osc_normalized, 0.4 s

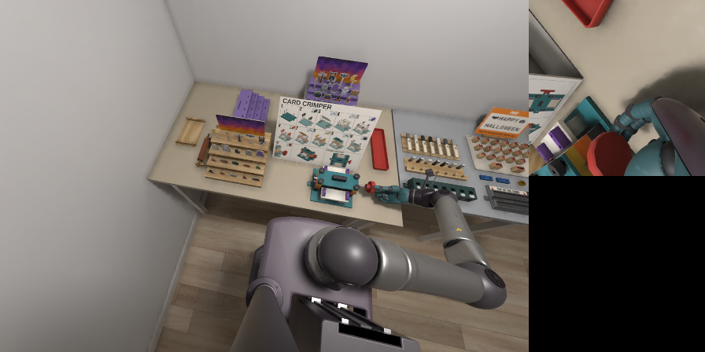R 410 -237 75, -1 100 0, 34 0 -94, 48, tips 16 16 124, 24 79 125, 7 78 125, -10 43 56, -22 42 51. Base. Camera 1 163 881, 42 8 -90, 19 -98 0

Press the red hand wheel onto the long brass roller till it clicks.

[0.000, 0.058, -0.001, 0.000, 0.000, 0.000, 0.31, 0.000, 0.000, 0.000, 0.000, 0.000, 0.000, 0.000, 0.000, 0.000, 0.000, 0.000, 0.000, 0.000, 0.000, 0.000, 0.000, 0.000, 0.000]
